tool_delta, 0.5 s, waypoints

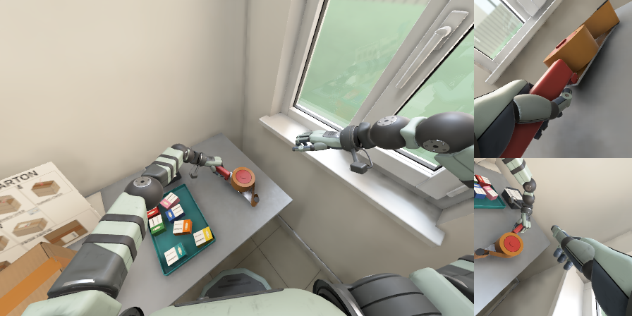R 223 373 331, -12 99 11, -72 -17 67, 0, tips 54 80 67, 19 68 88, 4 71 93, -11 66 88. L -84 653 469, 24 97 -2, -92 23 -31, 0, tips 48 -46 91, 17 -33 93, 4 -22 70, -7 -17 66. Base. Head -7 49. Camera 674, 0 76 65, 100 0 0

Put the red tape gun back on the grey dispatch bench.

R500500500500500500500t500500500i500500500m500500500r500500500 L501500499501500500571t460552512i501455512m500443536r496443536 B500500500 E501500
